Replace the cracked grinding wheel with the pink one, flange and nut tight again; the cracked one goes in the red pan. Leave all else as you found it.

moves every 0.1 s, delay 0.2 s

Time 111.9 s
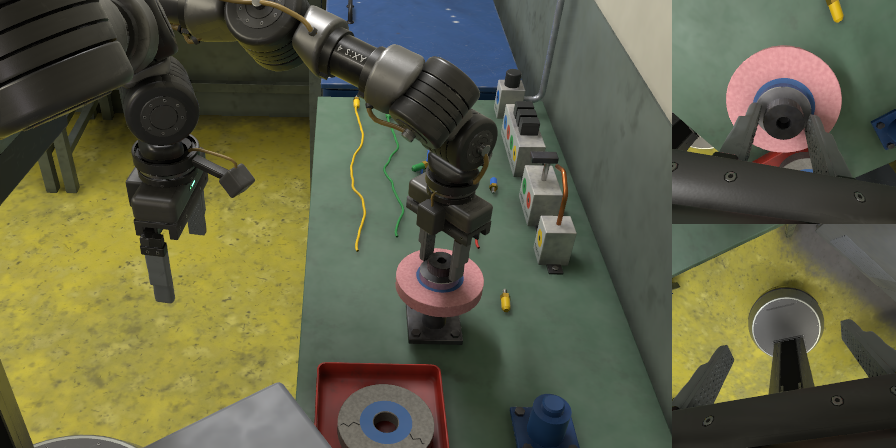C538 R461650419500600500484500401110e457553363 L544680454500600500573500431046e486600478

L500500500500441500500e498501499
L500500500500442500500e498501499
L499500500500441500500e500501499
L499500500500441500500e500499501
L500500500500441500500e500498501
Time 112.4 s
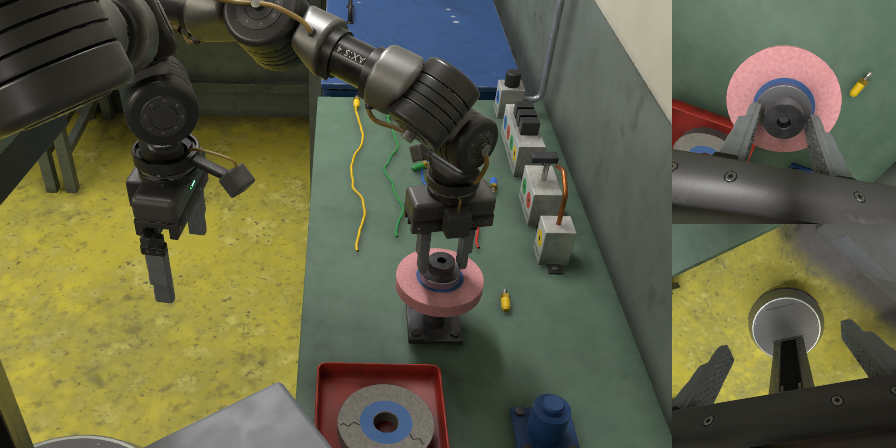C538 R461650419500600500484500401110e457553363 L544680454500600500596499527046e486600478

L500499501500441500500e501499500
L500499501500441500500e501501498
L500500500500441500500e498503497
L500500500500449500487
L500500500499488500500
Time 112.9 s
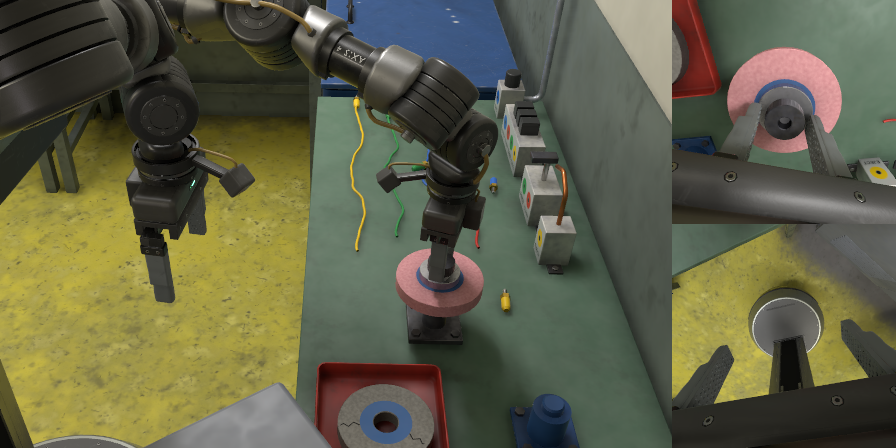C538 R462650419500600500484500401110e457553363 L544680454500600500525500597046e486600477

L500500499499530500500
L500500500500554500500
L500500499500559500500
L500500499500559500500
L500500499500559500496e502491505
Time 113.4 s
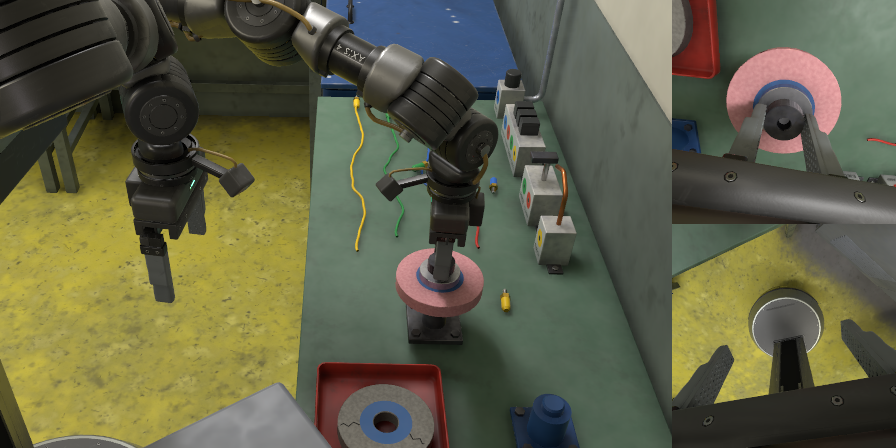C538 R461650419500600500484500401110e457553364 L544680454500600500523500597036e487598479

L500500499500559500500e501498501
L500500499500558500500e499501499
L500500499500558500500e500499500
L500500499500558500500e500499500
L500500499500559500500e500502499
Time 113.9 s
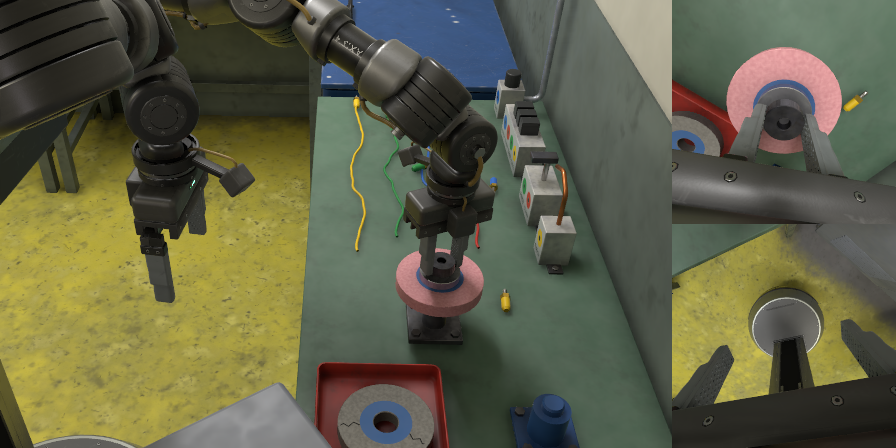C538 R462650419500600500484500401110e457553364 L544680454500600500596500529036e487594481

L500500499500559500500e500502499
L500500499500559500500e500500500
L500500499500559500500e500500500
L500500499500559500500e500500500
L500500499500559500500e500500500
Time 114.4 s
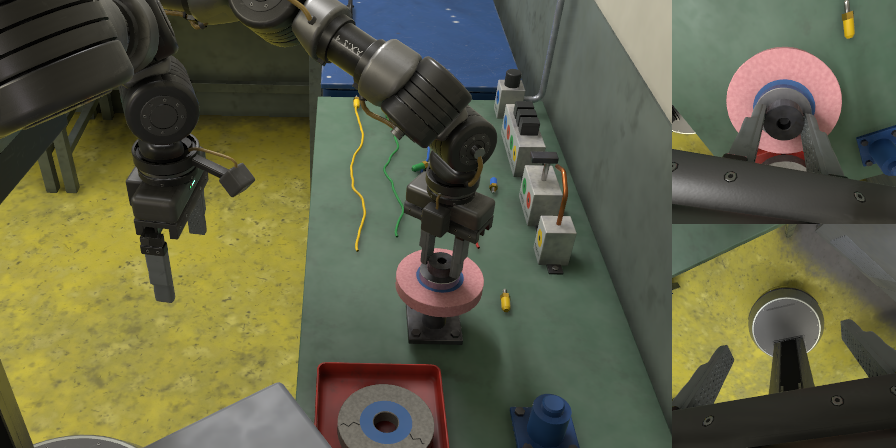C538 R461650419500600500484500401110e457553364 L544680454500600500574500432036e487594482

L500500499500558501500e500500498
L500500499500559501500e499501497
L500500499500559500500e500501499
L500500499500559500500e501501499
L500500499500558500500e501501499
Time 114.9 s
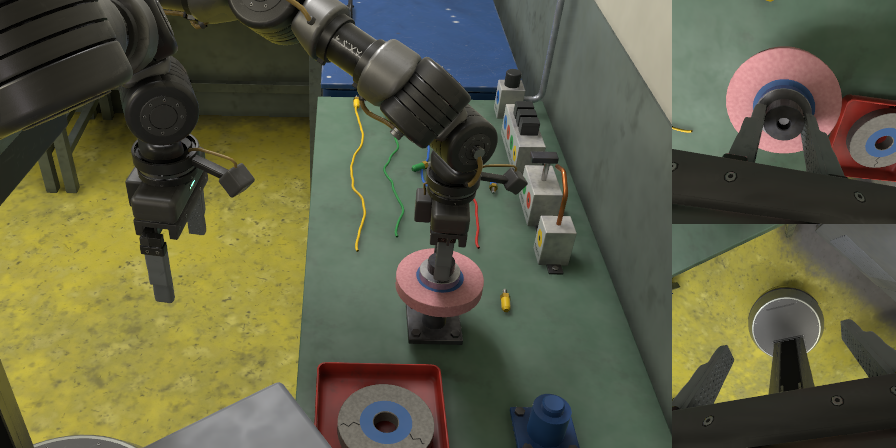C538 R461650419500600500484500401110e457553363 L544681454500600500479500402036e487594482

L500500499500559500500e500501499
L500500499500559500500e500500500
L500500499500559500500e500500500
L500500499500559500500e500502499
L500500499500558500500e500499500
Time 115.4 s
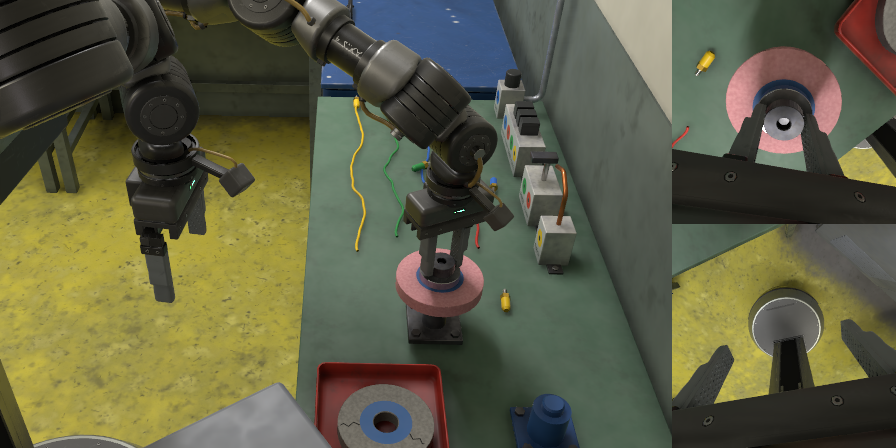C538 R461650419500600500484500401110e457553363 L544681454500600500405500469036e487594481

L500499499500559500500
L500499499500555500500
L500499500500536500500
hold
hold
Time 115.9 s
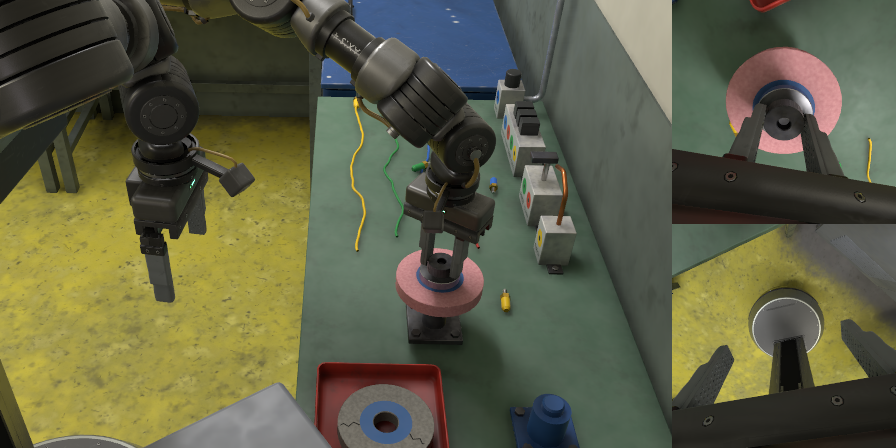C538 R461650419500600500484500401110e457553364 L544681454500600500424500565036e487591482

L500499499500500500500
hold
L500499499500488500510
L500499499500465500500
L500499500500448500500
L499501500500442500500e499519493
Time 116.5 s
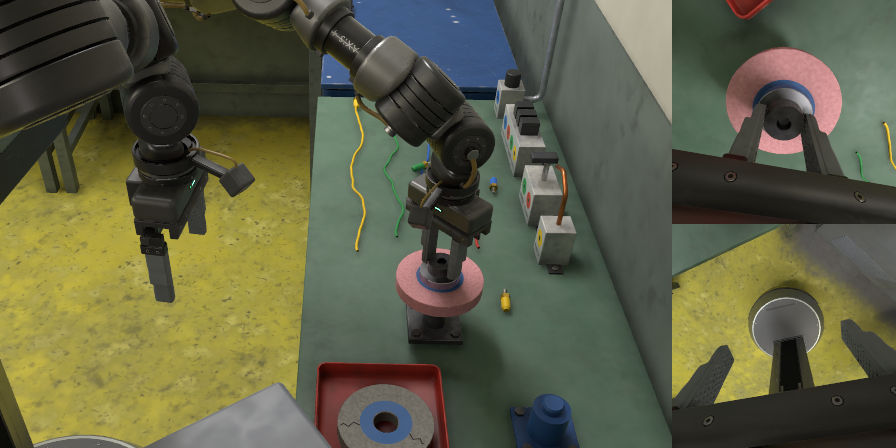C538 R462650419500600500484500401110e457553364 L544681454500600500429500570039e487591483

L500501501500442500500
L499501501500442501500
L500500501500442500500e497511492
L499500499500441500500e498506495
L500500500500442500500e501500500
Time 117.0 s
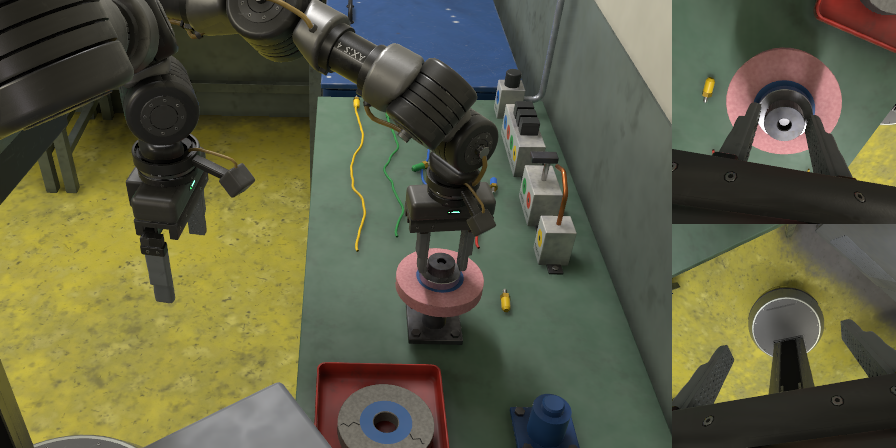C538 R462650419500600500484500401110e457553363 L544681454500600500402500480046e486599479

L500500500500441500500e499500500
L500499501501441500500e499499499
L500499500500441500500e500499501
L500499500500441500500e500499501
L500500500500441500500e501499501
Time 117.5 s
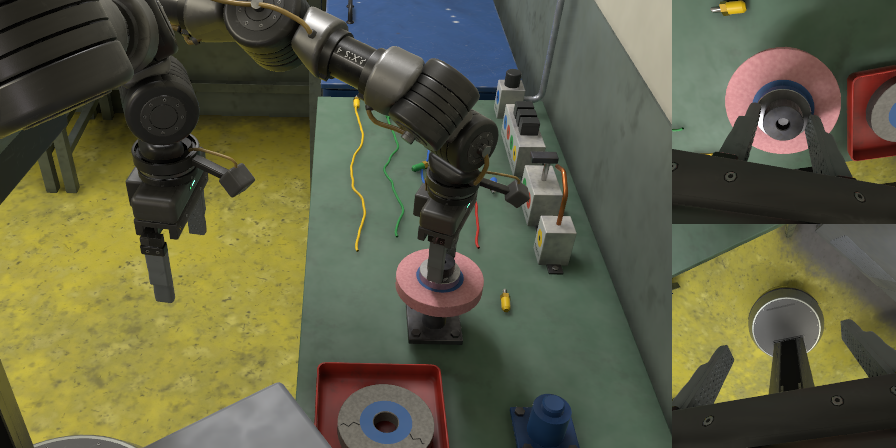C538 R462650419500600500484500401110e457553364 L544681454500600500467500406046e486600477

L499500500500441500500e500501500
L500500500500441500500e499501500
L500500501500441500500e500501500
L500500500500441500500e500500500
L499500500500441500500e500500501
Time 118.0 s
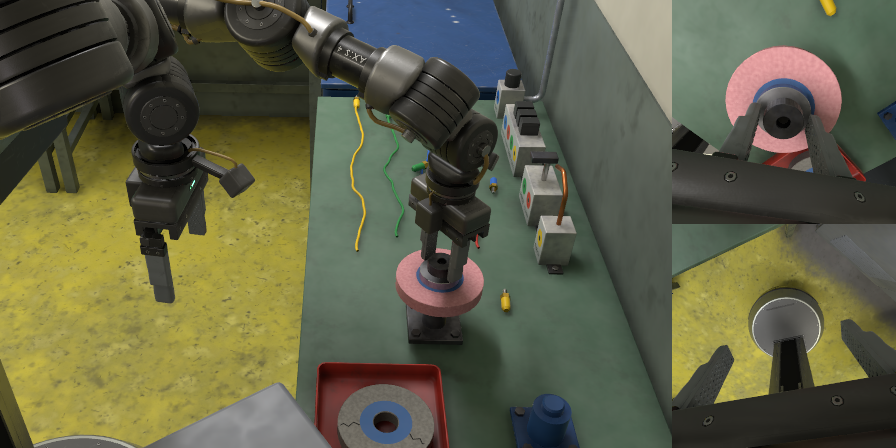C538 R461650419500600500484500401110e457553364 L544681454500600500565500424046e486600478

L499500500500441500500e500499501
L500499500500441500500e500500499
L500500500500441500500e499501499
L500500500500441501500e499500499
L500499500500442500500e500498501
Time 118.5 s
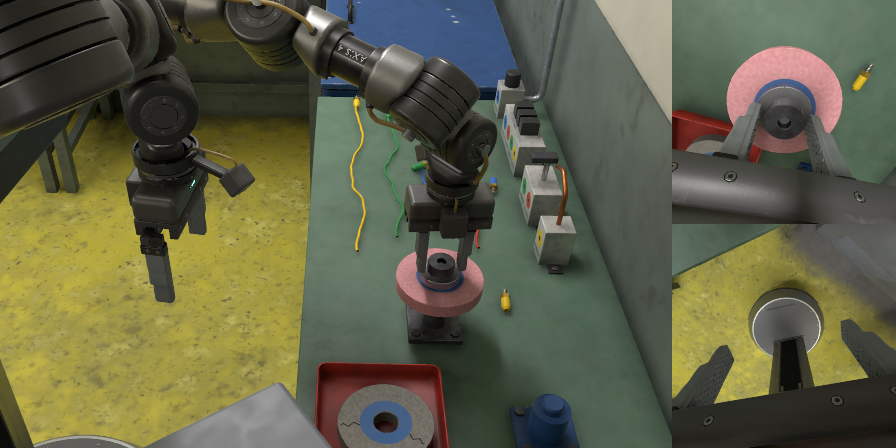C538 R462650419500600500484500401110e457553364 L544680454500600500598500518046e486600478

L500499500500442500500e499499501
L499500500500441500500e500500501
L500500500500441500500e499502498
L500500500500441500500e497506494
L500500500500467500487
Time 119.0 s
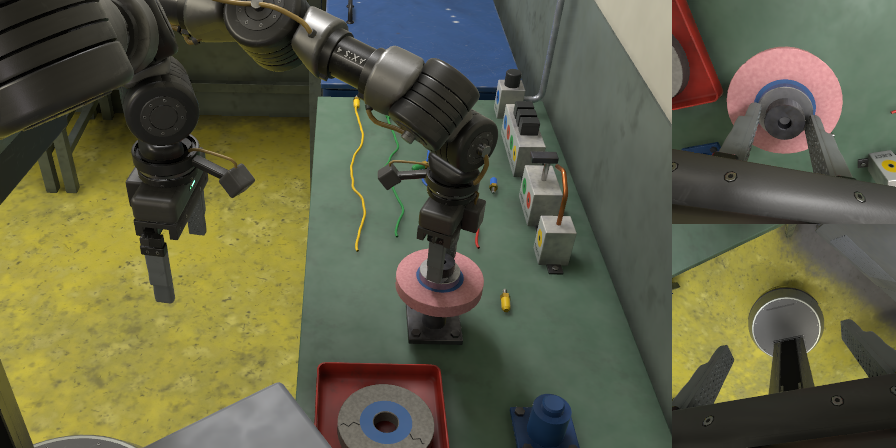C538 R461650419500600500484500401110e457553363 L544681454500600500534500594046e486600478

L500500500500511500500
L500500500500545500500
L500500499500558500500
L500500499500559500500
L500500500500559500495e503489508
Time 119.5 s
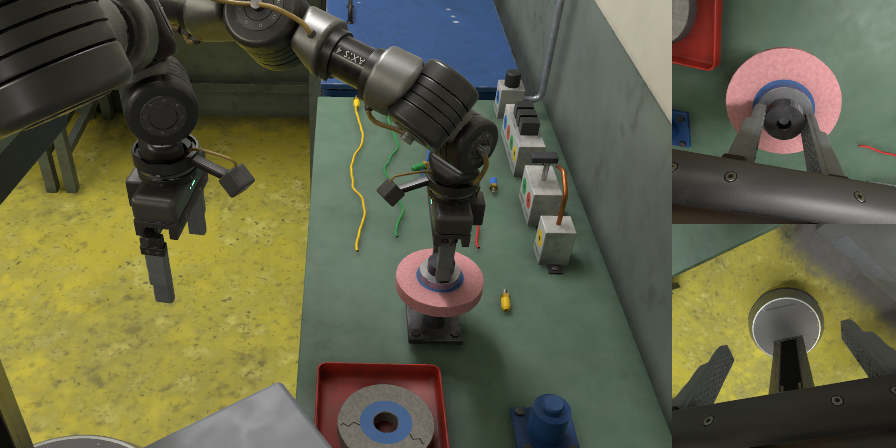C538 R461650419500600500484500401110e457553364 L544681454500600500513500599037e486599478

L500500500500559501500e501495502
L500500500500559501500e500498500
L500500499500559500500e500500500
L500500499499558500500e500502501
L500500499499559501500e501502499
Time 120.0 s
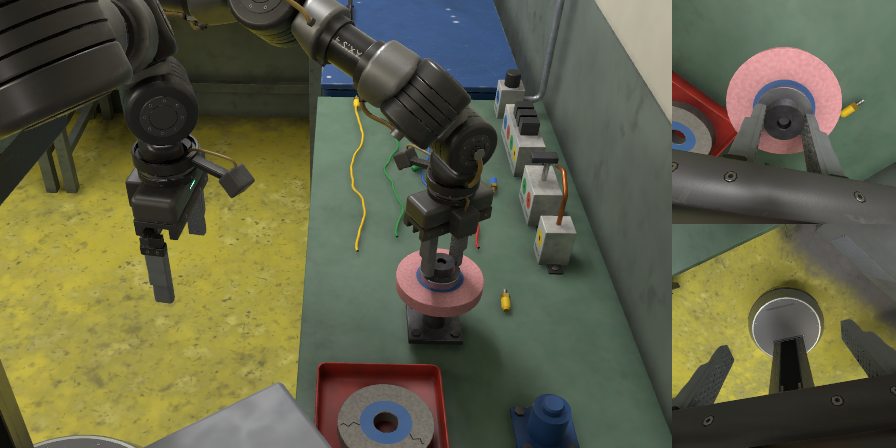C538 R461650419500600500484500401110e457553363 L544681454500600501592500538037e487594481

L500500500500559501500e500500499
L500500500500559500500e500500500
L500500500500559500500e499502499
L500500500500559500500e500501499
L500500499500559500500e501499499
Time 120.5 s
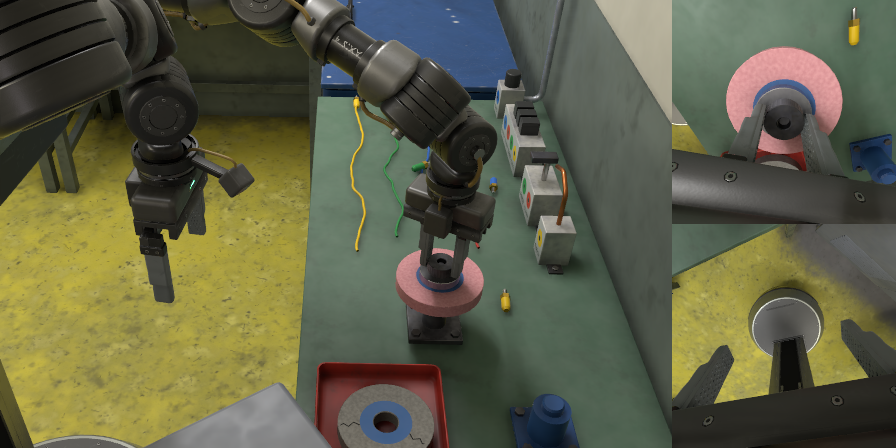C538 R461650419500600500484500401110e457553363 L544681454500600500580500440037e487594482

L500500499500559500500e500499499
L500500499500559500500e500500499
L500500499500559500500e500499500
L500499499500558500500e500500500
L500499499500558500500e500500500
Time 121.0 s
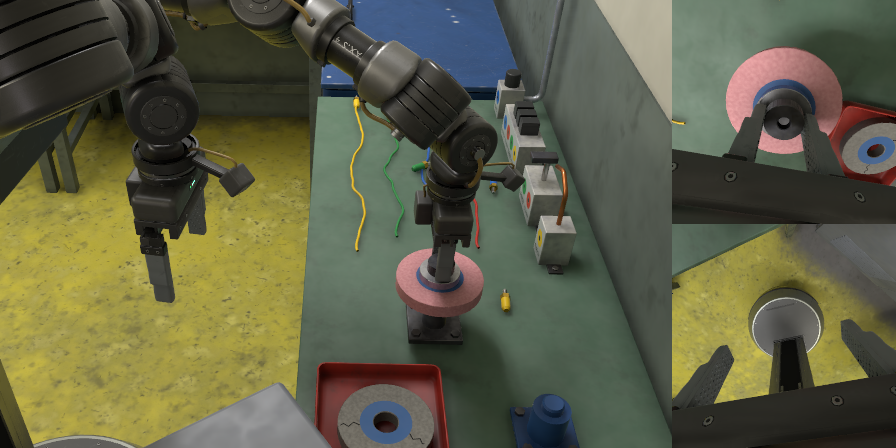C538 R461650419500600500484500401110e457553364 L544681454500600500489500401037e487594481

L500500500500498500500e501501500
Le500500500
hold
hold
hold
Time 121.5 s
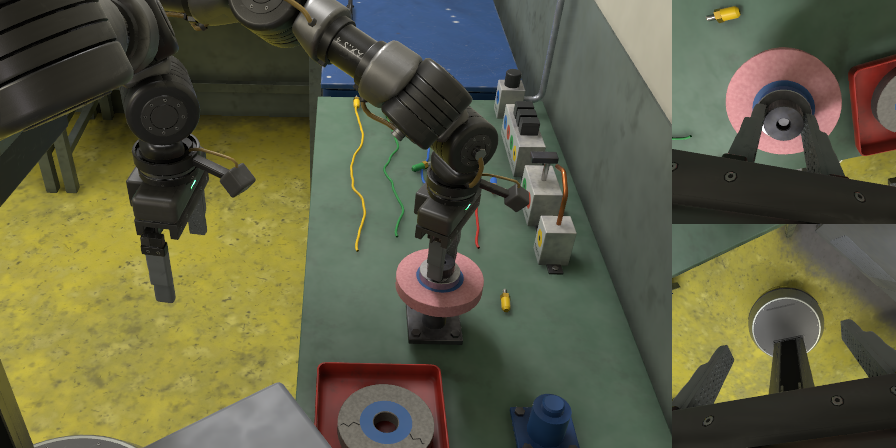C538 R462650419500600500484500401110e457553363 L544681454500600500452500412037e487594481

L499500500500500500490
hold
hold
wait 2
L499500500500507500500
L499500500500517500500e500503499
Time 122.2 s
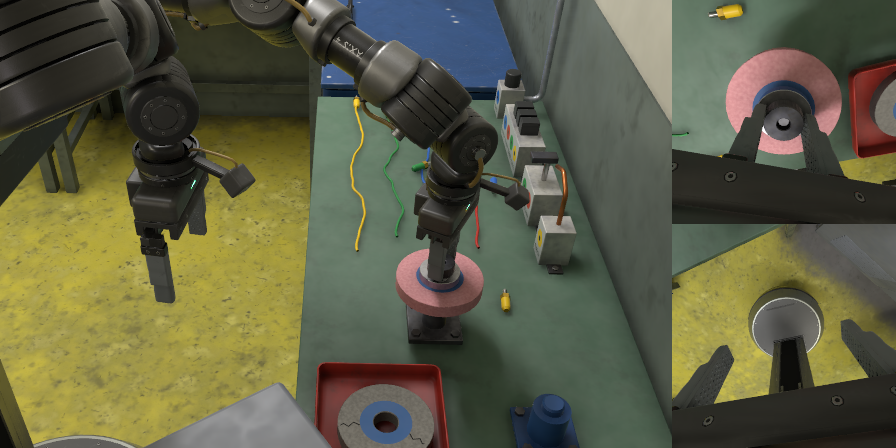C538 R462650419500600500484500401110e457553363 L544681454500600500453500412036e487594481

L499500500500524500500
L499500500500526500500e500501500
L499500500500527500500
L500500500500526500500e500502499
L500500500500521500500
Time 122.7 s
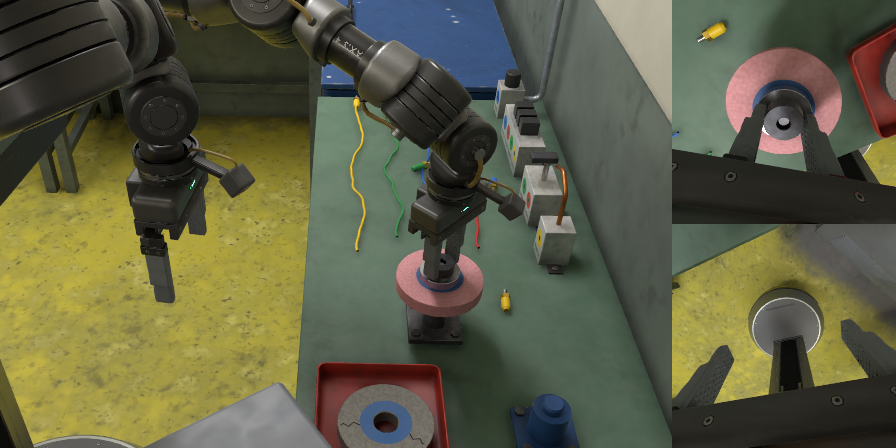C538 R461650419500600500484500401110e457553363 L544681454500600500427500432036e487595481

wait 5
L500501500
hold
hold
L500501500500502500528
hold
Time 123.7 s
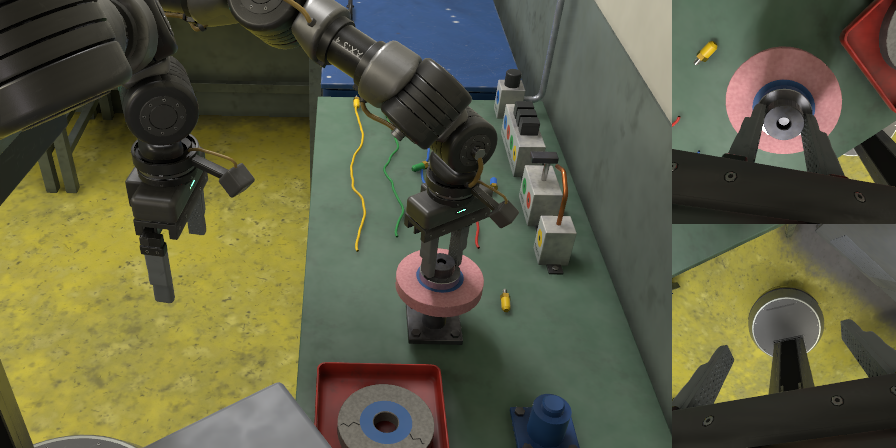C538 R461650419500600500484500401110e457553363 L544681454500600500415500448037e487595481

hold
hold
hold
hold
L499496500
L499485500
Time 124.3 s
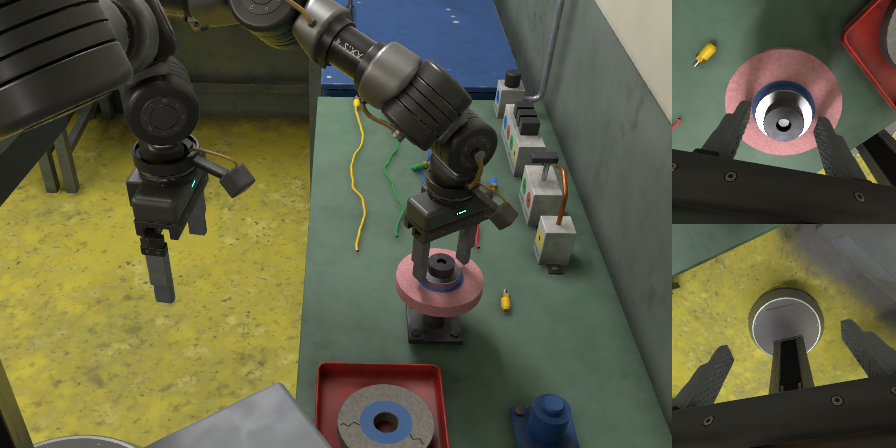C538 R462650419500600500484500401110e457553363 L544681454500600500414500449065e487595481

L497473502500500500540
L487465506500500500540e503469521
L477464510500500500540e505464536
L469466513500501500540
L468471514500500500527
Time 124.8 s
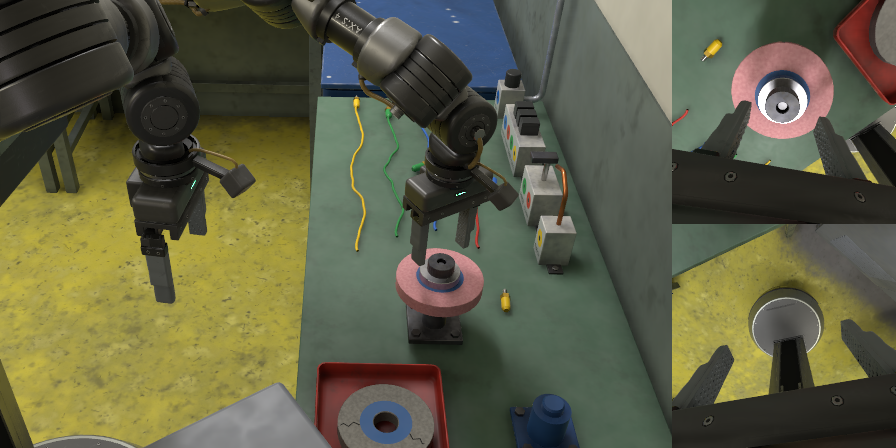C538 R462650419500600500484500401110e457553363 L542672455500600500414500449069e488587486

L473479512500500501500
L481486508
L490494503
hold
hold
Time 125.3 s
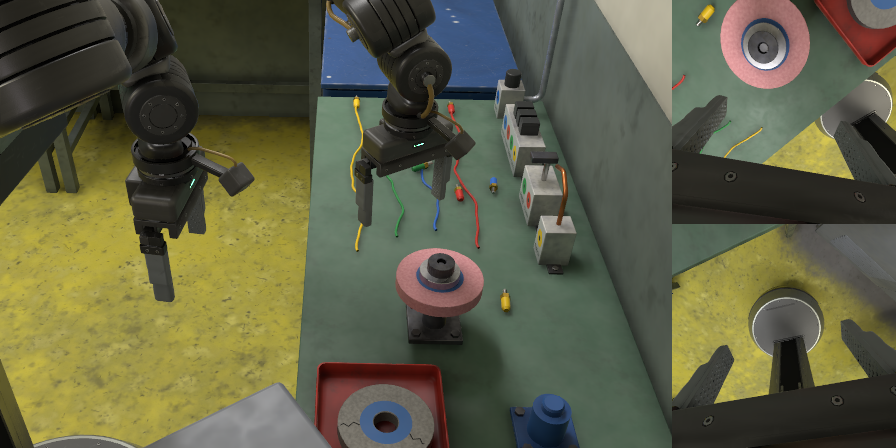C538 R461650419500600500484500401110e457553363 L529659460500600500413500450110e488573504

hold
hold
hold
hold
hold
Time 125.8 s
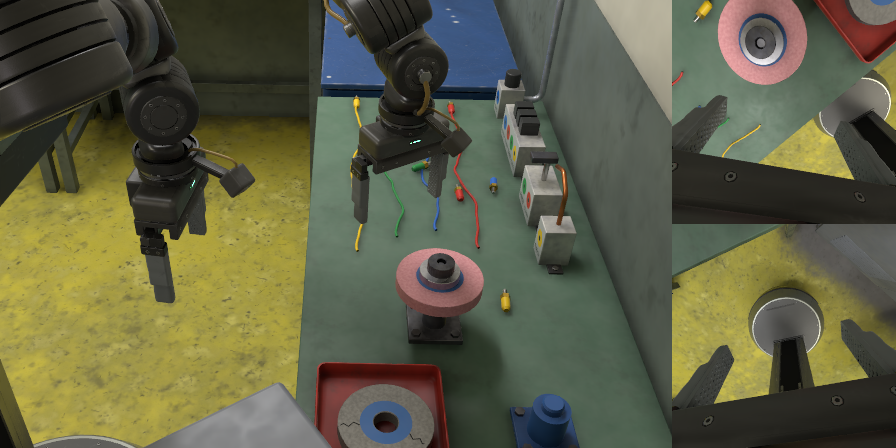C538 R462650419500600500484500401110e457553363 L528659460500600500413500450110e488572505

hold
hold
hold
hold
hold
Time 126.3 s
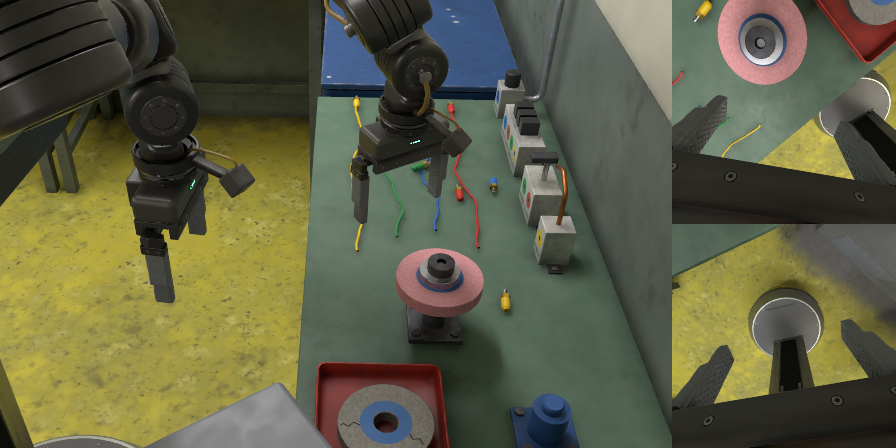C538 R462650419500600500484500401110e457553363 L528659460500600500413500450110e488572505

done
